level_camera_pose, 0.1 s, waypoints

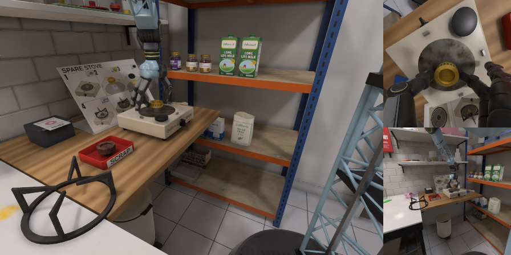R -157 258 817, 1 100 0, -84 0 -55, 56, tips 0 -42 176, 30 94 177, 0 38 178, -30 94 176. Base. Camera 379, 0 43 90, 100 -1 0
R461564454501600500416500445056t500500500i500500500m500500500r500500500 B500500500

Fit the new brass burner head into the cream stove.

R461560453501600500416500445063t500496500i500513493m500504500r500513493 B501500500
